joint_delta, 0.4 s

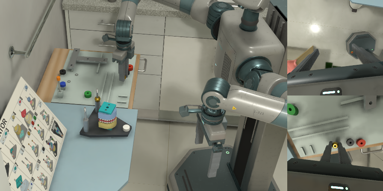R joints 93 51 -98 124 -92 84 -71, 496 -243 20, 0 0 -100, -59 -81 0, 22. L joints 18 114 1 123 120 -93 30, 355 486 254, 0 0 -100, 0 -100 0, 128. Torso joints 608. Base. Camera 757 1380 1319, -16 -74 -65, -98 19 3

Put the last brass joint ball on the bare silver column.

R580416544427606557509478 L499500501499500500500500 B500500500
